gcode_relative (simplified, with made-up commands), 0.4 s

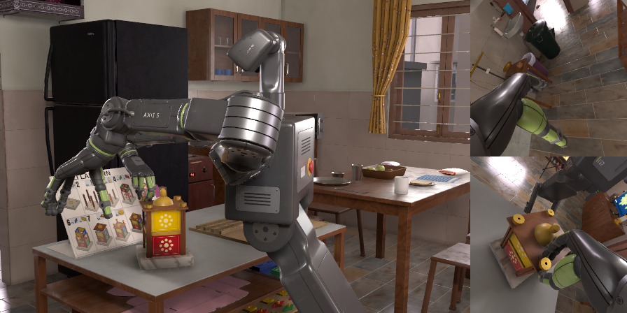R 531 -281 211, 0 0 -100, -90 43 0, 28, tips 15 26 125, 23 67 126, 7 69 125, -10 40 66, -22 39 60. L 314 399 326, 0 0 -100, -100 0 0, 96, tips 15 12 123, 21 -106 124, 4 -106 125, -13 -107 122, -28 -104 102. Base. Camera -313 1326 574, 31 -94 -12, -95 -31 1

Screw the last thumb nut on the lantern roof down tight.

T1 G91 G1 X0.4 Y-0.4 Z-1.3 A-0.4 B-0.4 C-18.4 S3.8
T1 M100 (thumb) -0.1 -0.8 -0.9
T1 M100 (index) 0.2 0.0 -0.7
T1 M100 (middle) 0.0 -4.9 0.0
